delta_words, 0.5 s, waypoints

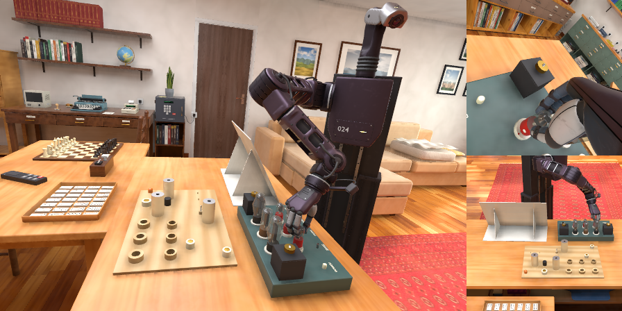R 205 361 578, 2 100 0, -83 1 -55, 16, tips 12 24 104, 18 52 105, 5 53 105, -9 36 47, -18 35 42. Base. Camera 1259, 2 28 96, 100 -8 0

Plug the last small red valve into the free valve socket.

R down 14 away 1 tipaway 0 close 14t505530487i498482493m499486494r501499501l501499501 B500500500
